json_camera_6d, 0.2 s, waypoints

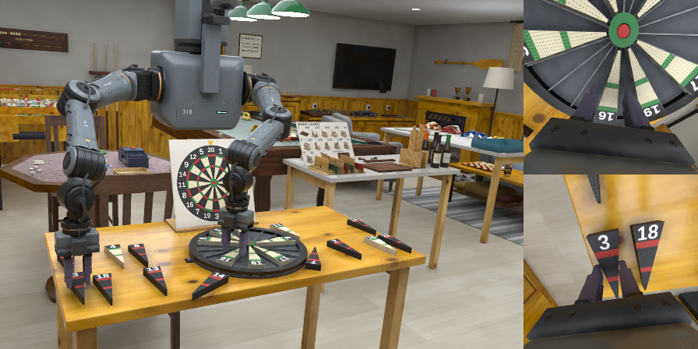R -445 257 1152, -4 98 18, 87 -5 49, 31. L -81 220 1404, -7 97 23, 90 16 -41, 45. Base. Camera 586, 7 -97 -23
{"right": {"position": [-0.445, 0.257, 1.152], "rotation": [-0.487, -0.178, 0.855, 0.872, -0.051, 0.487], "gripper": 0.031}, "left": {"position": [-0.081, 0.220, 1.404], "rotation": [0.437, -0.181, 0.881, 0.897, 0.159, -0.413], "gripper": 0.045}, "base": [0.000, 0.000, 0.000]}

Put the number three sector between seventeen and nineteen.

{"right": {"position": [-0.435, 0.233, 1.151], "rotation": [-0.538, -0.174, 0.825, 0.842, -0.056, 0.537], "gripper": 0.027}, "left": {"position": [-0.075, 0.202, 1.407], "rotation": [0.489, -0.171, 0.855, 0.870, 0.169, -0.463], "gripper": 0.042}, "base": [0.000, 0.000, 0.000]}
